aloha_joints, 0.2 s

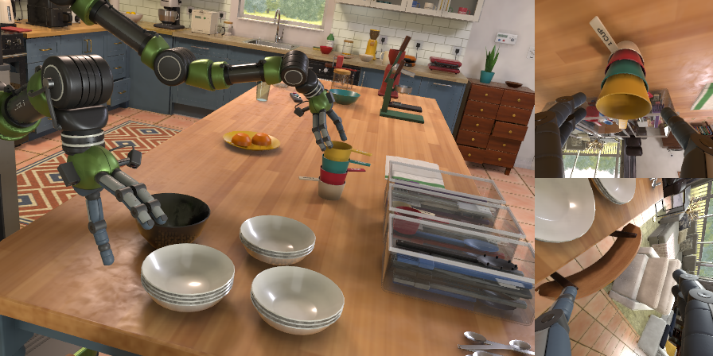R joints 12 49 68 0 -110 0, 818 -370 1110, 72 -14 -68, 66 -13 74, 126, tips 0 -75 146, 12 74 147, -12 74 147. L joints 14 56 49 -31 -64 -94, 870 437 1091, 55 -5 -83, 11 99 1, 102, tips 0 60 146, 12 -59 147, -12 -59 147. Torso joints 666. Camera 1229 -852 1471, -37 86 -37, 89 44 13
[0.236, 0.977, 0.849, -0.549, -1.113, -1.634, 0.81, 0.000, 0.060, 0.146, 0.012, -0.059, 0.147, -0.012, -0.059, 0.147, 0.204, 0.861, 1.186, 0.007, -1.911, -0.005, 1.00, 0.000, -0.075, 0.146, 0.012, 0.074, 0.147, -0.012, 0.074, 0.147, 0.666]

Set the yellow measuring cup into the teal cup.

[0.248, 0.938, 1.069, -0.504, -1.265, -1.744, 0.82, 0.000, 0.061, 0.146, 0.012, -0.059, 0.147, -0.012, -0.059, 0.147, 0.204, 0.861, 1.186, 0.007, -1.911, -0.005, 1.00, 0.000, -0.075, 0.146, 0.012, 0.074, 0.147, -0.012, 0.074, 0.147, 0.666]
